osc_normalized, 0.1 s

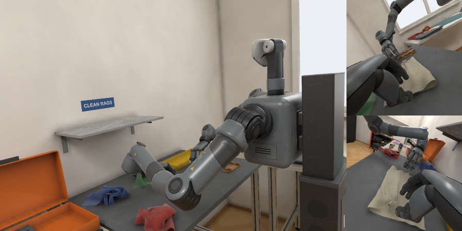R 476 -57 55, -26 27 -93, 16 96 23, 28, tips 17 25 123, 26 69 124, 6 69 124, -15 69 121. L 475 192 49, -22 -38 -90, -1 92 -39, 28, tips 17 -25 123, 26 -69 125, 6 -68 124, -15 -69 121. Base. Camera -297 927 502, 69 -71 -13, -72 -69 -8

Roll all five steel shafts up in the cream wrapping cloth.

[0.037, 0.004, 0.010, -0.044, -0.026, 0.007, 0.41, 0.000, 0.000, 0.000, 0.000, 0.000, 0.000, 0.000, 0.000, 0.000, 0.000, 0.000, 0.000, 0.033, -0.023, 0.007, 0.054, -0.023, 0.000, 0.42, 0.000, 0.000, 0.000, 0.000, 0.000, 0.000, 0.000, 0.000, 0.000, 0.000, 0.000, 0.000, 0.000, 0.000, 0.000]
